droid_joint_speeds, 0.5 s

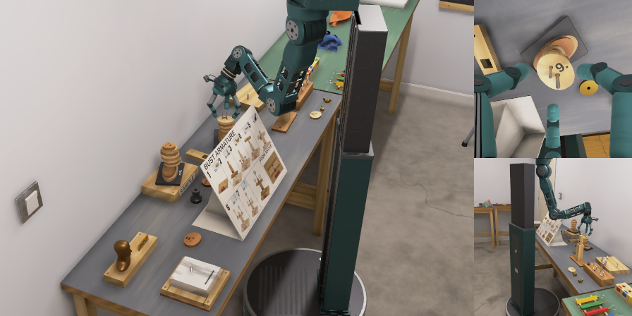R joints 53 12 103 41 -103 113, 359 -250 141, 0 0 -100, -88 -47 0, 68, tips 0 -42 153, 37 21 153, -37 21 153. Torso joints 826. Base. Camera 183 1816 1409, 5 -81 -58, -100 -6 0

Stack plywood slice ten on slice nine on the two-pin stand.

[-0.23, -0.15, 0.71, 0.33, -0.18, 0.14, 0.54, 0.000, 0.000, 0.000, 0.000, 0.000, 0.000, 0.000, 0.000, 0.000, 0.000, 0.000, 0.000, 0.000]
